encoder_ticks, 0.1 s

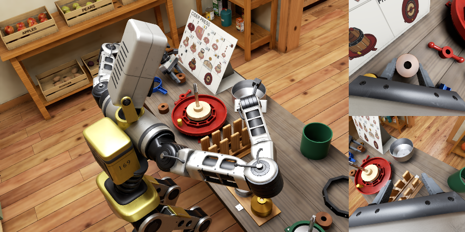R joints 130 69 -122 127 -88 44 19, 447 -177 232, 52 46 -72, 65 -76 -1, 76. L joints 94 61 -123 63 -35 57 -87, 522 397 34, 24 -52 -82, -90 -43 0, 51. Torso joints 348. Base. Camera -253 -817 1139, 36 63 -69, 78 -61 -16
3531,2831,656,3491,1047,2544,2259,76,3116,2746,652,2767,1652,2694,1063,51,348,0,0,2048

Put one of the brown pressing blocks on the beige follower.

3537,2897,644,3495,1038,2621,2242,76,3197,2777,645,2833,1598,2718,1139,41,348,0,0,2048
